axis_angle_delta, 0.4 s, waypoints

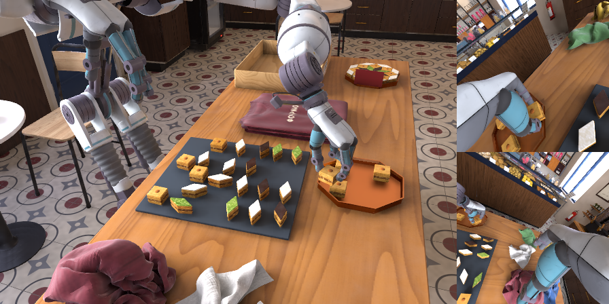R 573 -391 406, 0 0 -100, 100 0 0, 119, tips 21 -14 152, 30 130 154, 6 130 155. L 834 -7 86, 1 0 -100, -99 10 -1, 20, tips 21 -30 154, 22 -87 155, 9 -55 81. Base. Camera 1122 -764 652, -53 65 -54, 79 61 -5

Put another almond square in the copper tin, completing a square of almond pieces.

right position: 0.0 0.0 0.0; rotation: 0.93 -0.12 -0.35 0.1
left position: 8.9 4.0 -0.8; rotation: 0.01 -0.01 1.00 15.7; gripper: 0.6; thumb: 0.1 -0.6 -0.1; index: 0.1 0.6 -0.1; middle: 0.0 0.0 0.0
base: 0.0 0.0 0.0
